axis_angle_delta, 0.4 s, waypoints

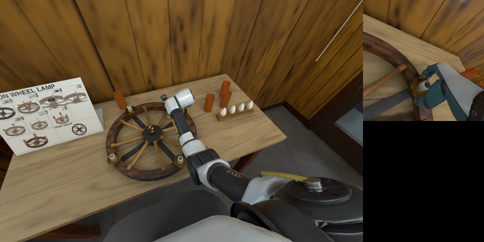R 622 -233 857, 1 3 -100, 90 -43 -1, 53, tips 15 12 124, 24 80 126, 6 80 125, -10 43 56, -22 42 51. Base. Camera 68 -28 1503, 58 -21 -78, -34 -94 0

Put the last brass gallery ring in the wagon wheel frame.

position: 0.0 0.0 -0.1; rotation: 0.30 0.95 -0.05 0.1; gripper: 6.8; thumb: 0.0 -0.9 0.0; index: 0.0 1.1 0.0; middle: 0.0 0.9 0.0; ring: 0.0 -0.2 0.2; little: 0.0 -0.1 0.2
base: 0.0 0.0 0.0
